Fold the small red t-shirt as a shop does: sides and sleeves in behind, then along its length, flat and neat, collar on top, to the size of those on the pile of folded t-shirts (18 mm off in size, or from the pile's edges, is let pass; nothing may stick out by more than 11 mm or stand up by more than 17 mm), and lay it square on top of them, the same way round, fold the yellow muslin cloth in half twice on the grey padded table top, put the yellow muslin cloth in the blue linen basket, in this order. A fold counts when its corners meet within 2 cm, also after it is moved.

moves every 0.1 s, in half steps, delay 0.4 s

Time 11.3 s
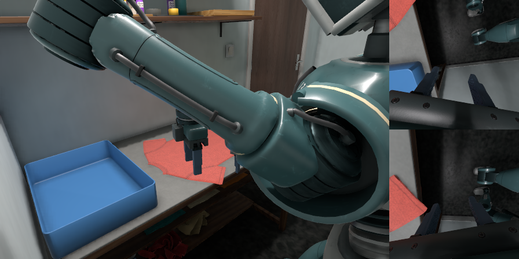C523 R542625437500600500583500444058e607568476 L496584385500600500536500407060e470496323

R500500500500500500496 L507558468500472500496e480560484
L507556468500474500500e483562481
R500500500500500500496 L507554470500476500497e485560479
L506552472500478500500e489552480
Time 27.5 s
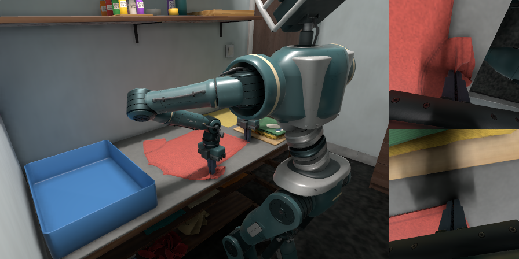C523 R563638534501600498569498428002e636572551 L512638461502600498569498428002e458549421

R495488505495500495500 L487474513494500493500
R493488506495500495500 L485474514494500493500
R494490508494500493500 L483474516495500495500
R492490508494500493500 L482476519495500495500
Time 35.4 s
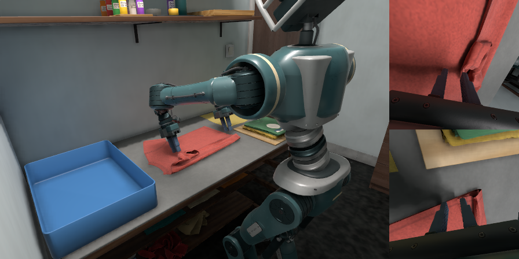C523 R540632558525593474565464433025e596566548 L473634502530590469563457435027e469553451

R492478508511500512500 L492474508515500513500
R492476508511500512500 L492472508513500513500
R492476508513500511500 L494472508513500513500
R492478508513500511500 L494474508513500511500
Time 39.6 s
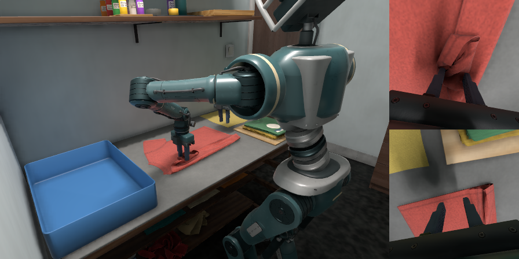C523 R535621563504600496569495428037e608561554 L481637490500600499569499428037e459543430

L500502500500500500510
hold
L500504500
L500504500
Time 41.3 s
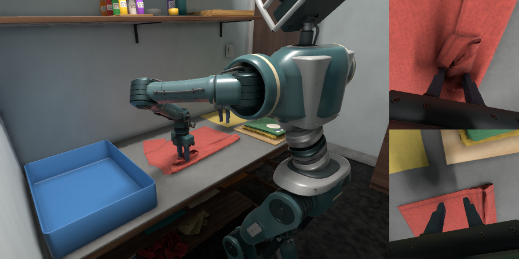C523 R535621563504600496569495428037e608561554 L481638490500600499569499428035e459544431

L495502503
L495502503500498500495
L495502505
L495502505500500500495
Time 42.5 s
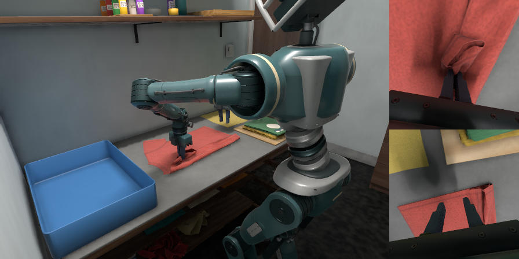C523 R535621563503600496569495428037e608561554 L479639493501600499570499428005e460544432

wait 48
L500504500
hold
hold
hold
hold
hold
hold
hold
hold
L498500502502502502500
L498498502
L498492502500500500500
L498486502497500497500
L497484503495500495495
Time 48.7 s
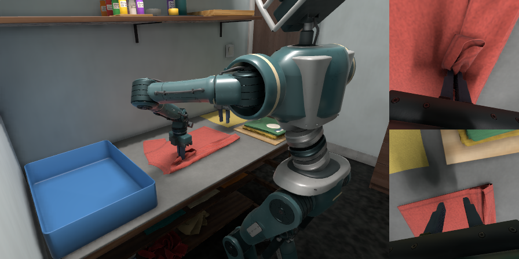C523 R535621563503600496569495428037e608561554 L479639493501600499570499428005e460545432

L497482503495500497500
L498482502497500497500
L497484503495500495500
L491490506492500494500
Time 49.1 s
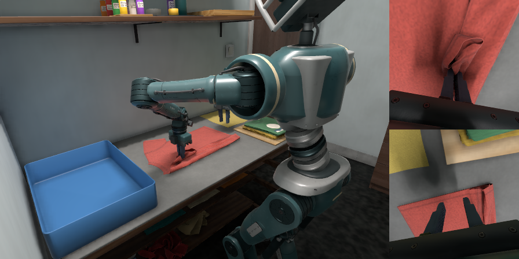C523 R535621563504600496569495428037e608561554 L479637493501600499569499428005e459544432

L490496510490500490500
L490500510487500489500
L488500511488500491500
L488500511490500490500
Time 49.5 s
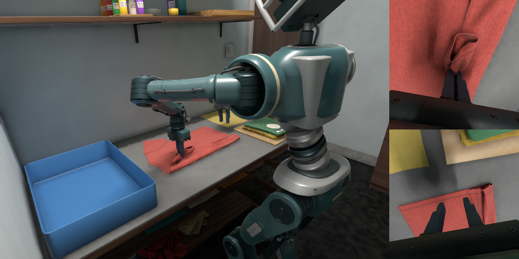C523 R535621563504600496569495428037e608561554 L478634494504600496569494428003e460543432

L488500509489500488500
L488498509487500489500
L490498510490500490500
L493500506493500495500
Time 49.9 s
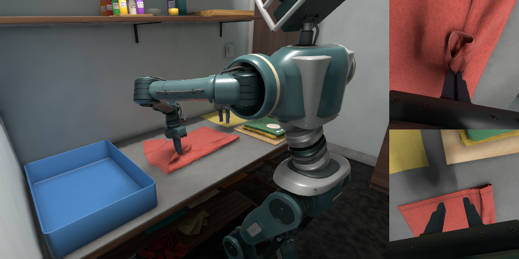C523 R535621563504600496569495428037e608561554 L476633496512598487568483429003e461544437

L498500502498500498500
hold
L500500500
hold
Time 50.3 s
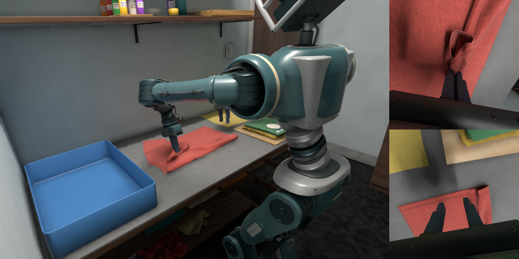C523 R535621563504600496569495428037e608561554 L473632499520596479566471431003e463547442

hold
L502502498502500502500
L505504495505500505500
L505506493505500505500
L505506495505500505510
L503504497505500505504
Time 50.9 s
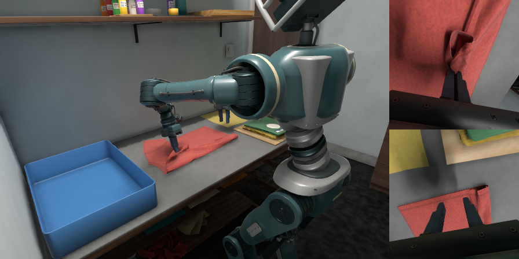C523 R535621563504600496569495428037e608561554 L473632499521595478566470431003e464547443

L500502498505498503503
L500500500503498503500
L502500500503500503510
L502500500503502503500
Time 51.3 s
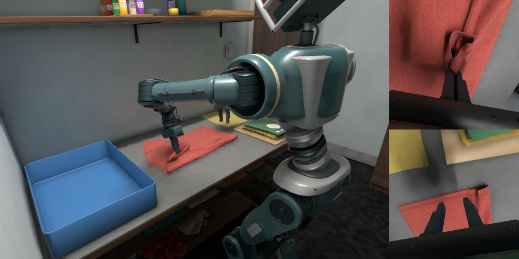C523 R535621563504600496569495428037e608561554 L474634498517597482567475430007e462546440

L500500498503500503515
L500500500503500503500
L500498500505500503508
L500490500505500505500
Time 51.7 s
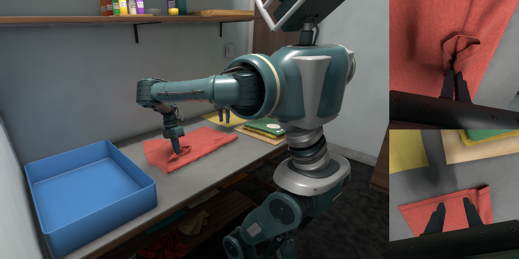C523 R535621563504600496569495428037e608561554 L474634497515598485568479430005e462546439

L500484500508500506500
L500480502508500506500
L500480500508500508500e495478487
L500478500508500508503e495474489
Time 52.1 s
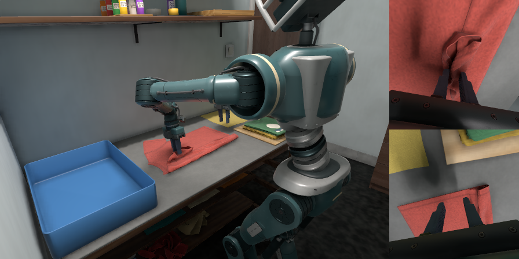C523 R535621563504600496569495428037e608561554 L474634497512598488568483429021e461545438

L500478502508500506500e495480489
L498478500508500506500e494488485
L498480500508500508500
L500488500
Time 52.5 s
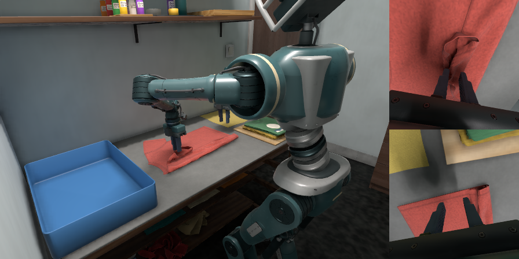C523 R535621563504600496569495428037e608561554 L474630497506600493569491428021e460541434

hold
hold
hold
L489500505
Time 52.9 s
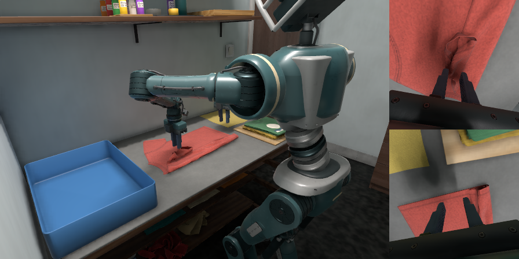C523 R535621563503600496569495428037e608561554 L474625497501600500569499428024e459538431

L477500509
L468498511
L464498512
L462498513
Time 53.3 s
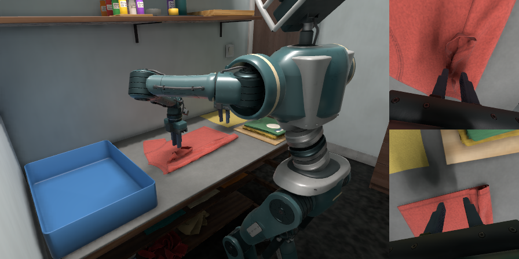C523 R535621563504600496569495428037e608561554 L474625497500600500569500428024e459537431

L460498513
L460498515
L462498515
L468498511
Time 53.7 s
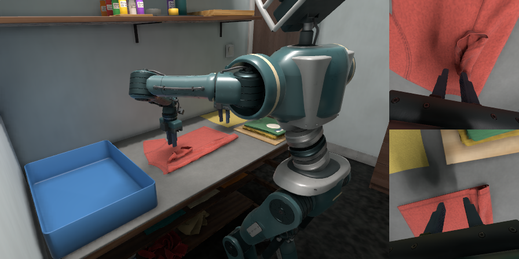C523 R535621563504600496569495428037e608561554 L467624500500600500569500428024e459538432

L473498508
L484500504
hold
hold
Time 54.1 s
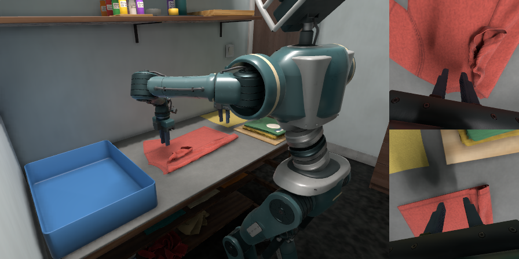C523 R535621563504600496569495428037e608561554 L459624503501600500569500428024e460539434

hold
R505508493502500502495 L515502493500500500503
R511514483502500502492 L529504483500500500504
R514516480502500502500 L532504480
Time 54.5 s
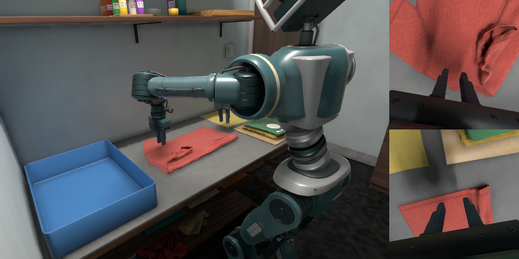C523 R535621563504600496569495428037e608561554 L455624504500600500569500428024e460540435

R514518482502500502496 L532504480
R512518483502500502500 L532506480
R512518483503500503496 L532506480500498502504e495492489
R512516481 L534504480e496492491
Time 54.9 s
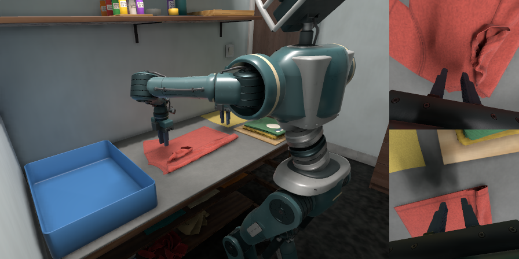C523 R537623560503600497569496428029e610561554 L459624502500600500569500428028e460539433

R512516483500500502500 L531506483500500500500e496498491
R508520490 L520514487e499502496
R503524495 L505518495
R502524498 L500522500
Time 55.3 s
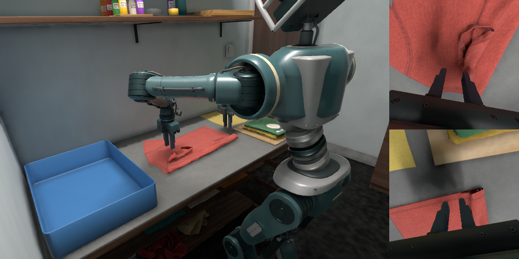C523 R540627557501600500569499428021e614564554 L466625497499600500570501428032e459538430

R502522498 L500524500
R502522500 L500520500
R502522500 L500520500
R503514495502500500500 L500522500
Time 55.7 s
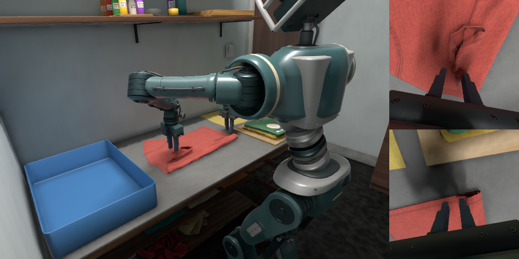C523 R541631555500600500569500428021e616566553 L470628495499600500570501428032e459539429

R506504492 L500520500
R510500491 L500512500
R510500491
R508500492
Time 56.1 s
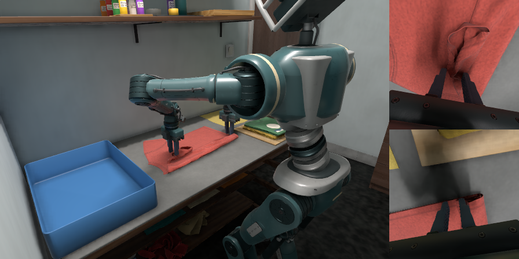C523 R541636554500600500569500428021e616568553 L470633495499600500570500428032e459541430

R508500492
R508500490
R508500492
R505500495
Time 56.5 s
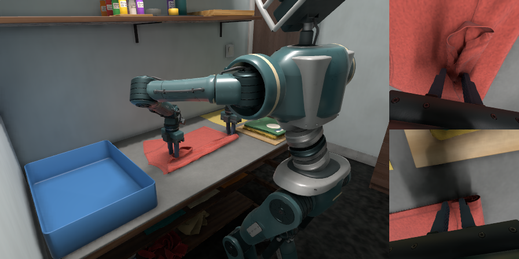C523 R543636552500600500569500428021e618568553 L470635495499600500570501428032e459543431

hold
hold
hold
hold
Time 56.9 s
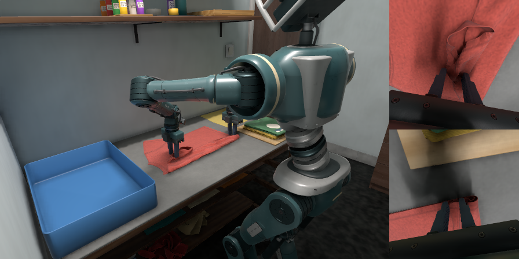C523 R545636551500600500569500428021e619568553 L470635495499600500570501428032e459543431

hold
L500500500500500500495
R500498498
L500500500500500500493
R500498498498498500500
R502498498 L500500502500500500496
hold
R502498498 L500500500500500500496
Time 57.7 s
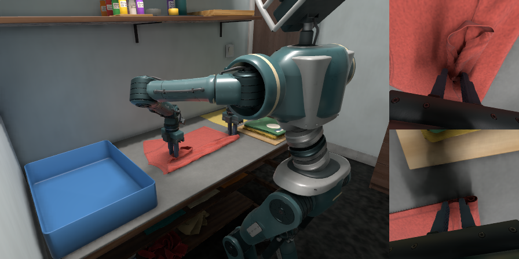C523 R545636550500600500569500428021e620568553 L470635495499600500570501428027e459543431

R502500498
R503500497 L498500500500500498496
hold
R503500497 L500500500500502500497
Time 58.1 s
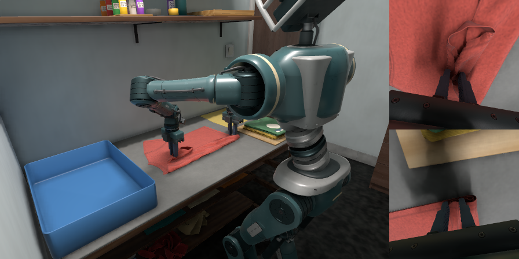C523 R545636550500600500570500428021e620568553 L470635496499600500570501428018e459543431

hold
R502500498 L498500500
R502502500
R502504500
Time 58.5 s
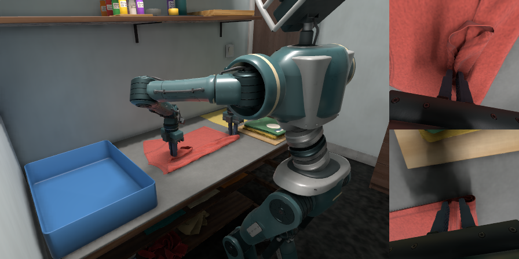C523 R546636549500600500570500429021e620568553 L469635496500600500570500428009e459543431

R500504500
R500504500
R500506500
hold
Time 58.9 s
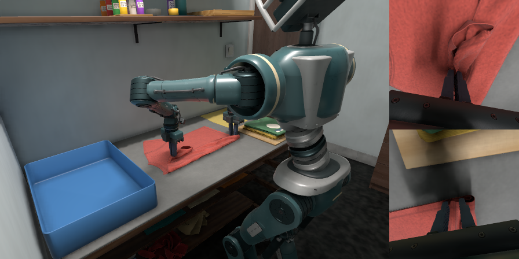C523 R546636549500600499570500428021e621568553 L469635496500600500569500428004e459543431

R500502500
hold
hold
hold
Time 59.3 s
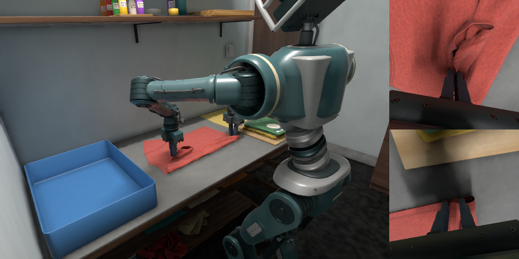C523 R546637549500600499570500428021e621569553 L469635496500600500569500428004e459543431

hold
R500502500
R500504500
R500506500
R500506500
hold
R500504500
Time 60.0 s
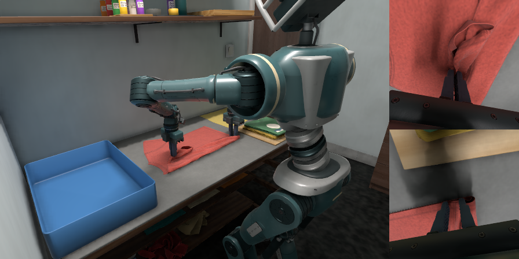C523 R546637549500600499570500428021e621569553 L469635496500600500569500428004e459543431

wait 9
R500504500500500500496
hold
hold
hold
R502504500500500500495
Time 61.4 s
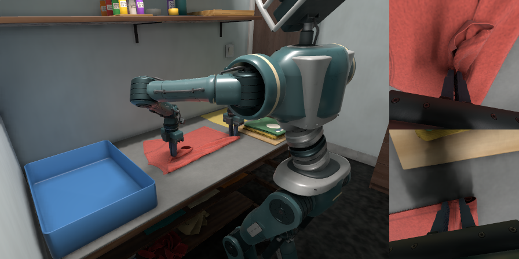C523 R546638549500600499570500428021e620569553 L469635496500600500569500428004e459543431

hold
hold
hold
R502504500500500500497
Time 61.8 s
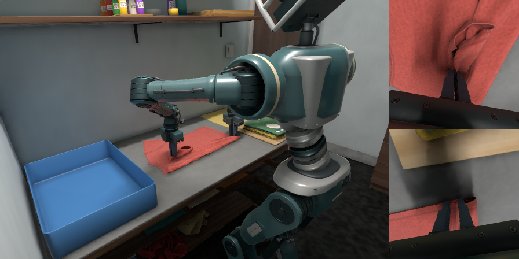C523 R546638549500600500570500428017e620569553 L469635496500600500569500428004e459543431

hold
hold
R502506500
R502506500500500498495
R502504498500500498495
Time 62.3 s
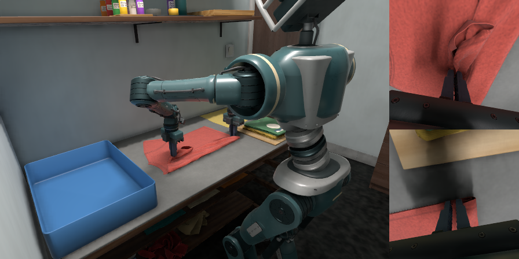C523 R546638549500600500570500428009e621569553 L469635496500600500569500428004e459543431

hold
hold
hold
hold
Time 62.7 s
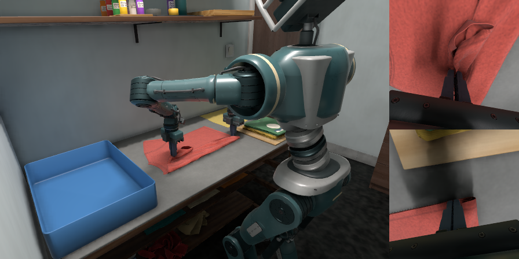C523 R546638549500600500570500428000e621569553 L469635496500600500569500428004e459543431

hold
hold
hold
hold
R502504500
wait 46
R502502498500502500500 L500498500
R502500498 L500498500500498500500
R502500500 L500496500
R502494500 L502488498
R502488500 L505478495
R500486500 L506474492
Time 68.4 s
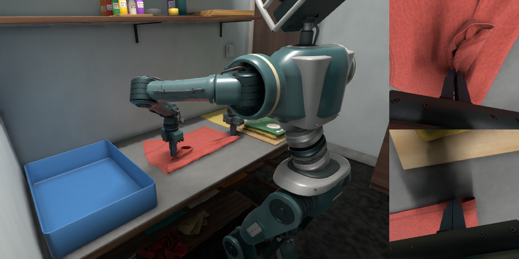C523 R546638549500600500570500428000e621569553 L469635496500600500569500428004e459543431

R500486500 L505474493
R500486498 L505474493
R502488498 L506474492
R502488500 L505474495
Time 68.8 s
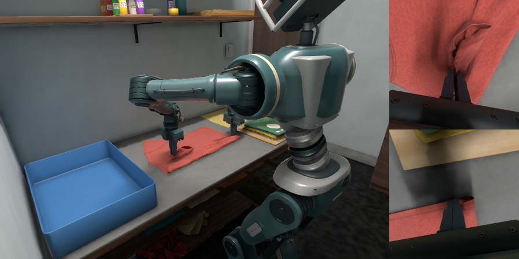C523 R547636549500600500569500428000e621568553 L470632495500600500570500428004e459541430

R502486500 L506476492
R502486498 L508478490
R505488495 L511478487
R507490494 L513480485
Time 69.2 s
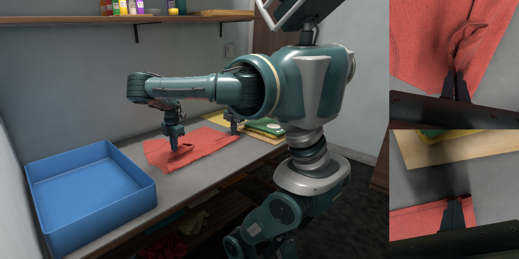C523 R547633548500600500569500428000e622567553 L471627493500600500570500428004e458538427

R507490496 L513480485
R505488495 L513478485
R505488495 L515480484e499484486
R505488495 L515480484
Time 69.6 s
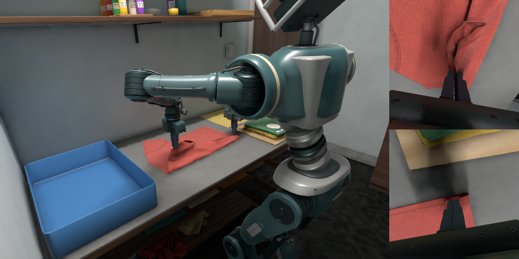C523 R548630548500600500569500428000e622566554 L473622491500600500570500428004e458536424

R505490495 L513480487
R507490494 L513480487
R505490495 L511480487
R503494497 L508490490
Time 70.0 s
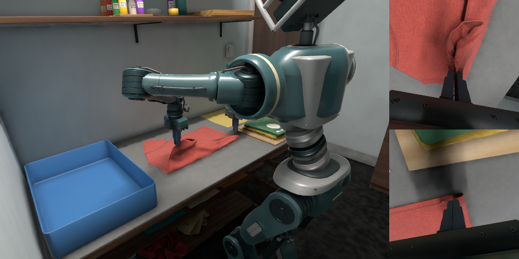C523 R549628547500600500569500428000e624565554 L476617487500600500570500428004e457533420

L503498497
L500500500
hold
hold
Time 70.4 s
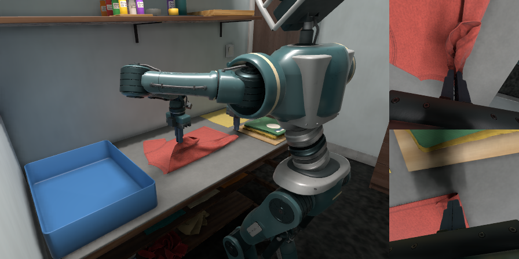C523 R550626546500600500569500428000e625564555 L479612484500600500570500428004e457531417

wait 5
R500494500500500500507 L503492497
R500486500500500500510 L506486492
R500484500 L508482492
R498486500500500500504 L508482492
R498486500 L508482492
